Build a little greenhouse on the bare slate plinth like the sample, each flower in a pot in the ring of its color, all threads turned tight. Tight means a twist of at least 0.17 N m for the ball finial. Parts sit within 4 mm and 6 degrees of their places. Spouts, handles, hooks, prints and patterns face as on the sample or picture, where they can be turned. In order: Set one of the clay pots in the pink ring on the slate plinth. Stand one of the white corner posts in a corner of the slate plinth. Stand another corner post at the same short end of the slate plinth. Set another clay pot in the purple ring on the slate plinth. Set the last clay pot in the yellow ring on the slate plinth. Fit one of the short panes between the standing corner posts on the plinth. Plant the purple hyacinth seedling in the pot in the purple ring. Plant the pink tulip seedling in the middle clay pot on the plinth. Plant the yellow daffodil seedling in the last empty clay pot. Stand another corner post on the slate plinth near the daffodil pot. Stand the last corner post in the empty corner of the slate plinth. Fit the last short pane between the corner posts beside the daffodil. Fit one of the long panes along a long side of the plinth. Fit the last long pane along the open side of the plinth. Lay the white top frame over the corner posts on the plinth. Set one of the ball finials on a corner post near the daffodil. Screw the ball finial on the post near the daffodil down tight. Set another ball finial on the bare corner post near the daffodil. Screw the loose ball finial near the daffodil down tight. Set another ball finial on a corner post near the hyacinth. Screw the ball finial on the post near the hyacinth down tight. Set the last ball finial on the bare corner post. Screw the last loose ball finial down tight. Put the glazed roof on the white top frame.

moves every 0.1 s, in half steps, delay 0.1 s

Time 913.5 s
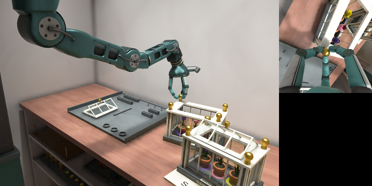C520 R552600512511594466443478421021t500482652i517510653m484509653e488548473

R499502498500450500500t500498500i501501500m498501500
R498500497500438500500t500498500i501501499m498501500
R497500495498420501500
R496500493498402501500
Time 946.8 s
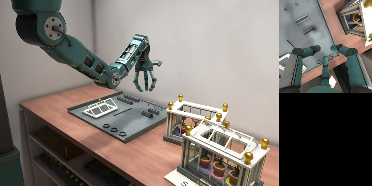C520 R508598531511597480491481402033t500475652i522513652m478513652e468567475

R404530542507464508500
R404530542507464508500
R404528542506464510500
R404530542506466510500
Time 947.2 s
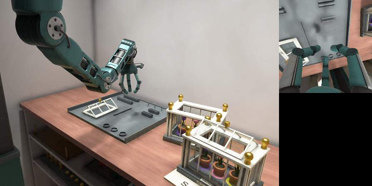C520 R488604540510599488517486403033t500475652i522513652m478513652e459572476

R404530542508466509500
R404530542508466509500
R404530542506464510500
R409526539505466509500
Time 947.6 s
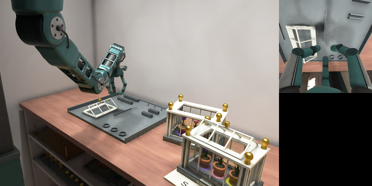C520 R467611549506600494542492410033t500475652i522513652m478513652e452574477

R417524537507470508500
R432522530506474506500
R445518524506480506500
R461510517503486505500
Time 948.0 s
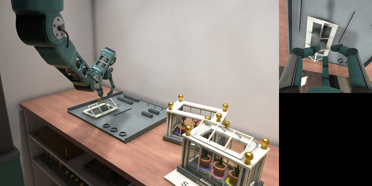C520 R451616557502600499561497421033t500475652i522513652m478513652e446573480

R476506510502490503500
R490502506
R497502502
hold
